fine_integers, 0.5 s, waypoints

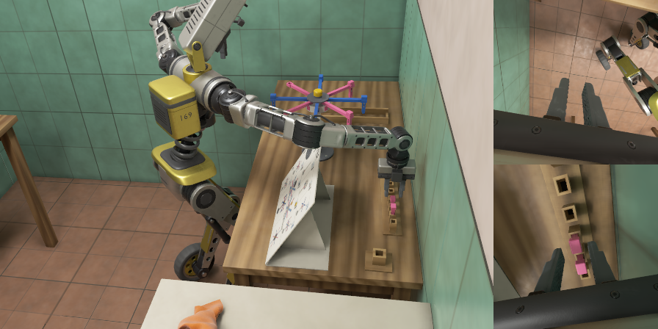R 375 -632 99, 0 0 -100, 72 -69 0, 34. L 304 276 317, 0 0 -100, -73 -69 0, 20. Base. Camera -673 -1497 1165, 41 71 -58, 83 -55 -8
37528,-63217,9876,28910,12292,-26,3390,30423,27596,31688,28832,-12408,-40,1993,0,0,0

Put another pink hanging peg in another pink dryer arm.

37587,-63100,7939,28962,12149,-15,0,30450,27583,31634,28830,-12402,-47,1993,10,2,1
